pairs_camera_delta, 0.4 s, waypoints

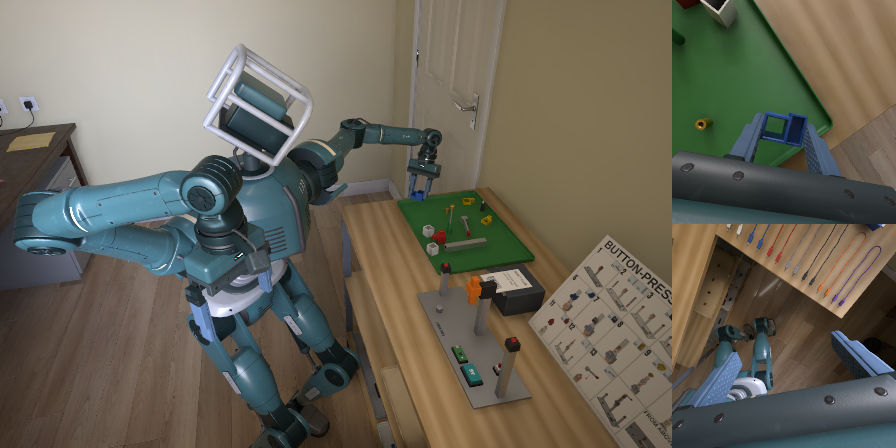R -147 124 687, 4 83 56, -57 48 -67, 110. L 304 -111 1676, -16 94 30, -81 -30 51, 47. Base. Camera 916, -4 -83 -56

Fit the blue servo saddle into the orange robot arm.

L: position x=-12 y=+19 z=-146 rotation rx=-0.1 ry=-8.6 rz=-6.1 grip=-9 | base forward=+0 left=+0 turn_left=+0.0
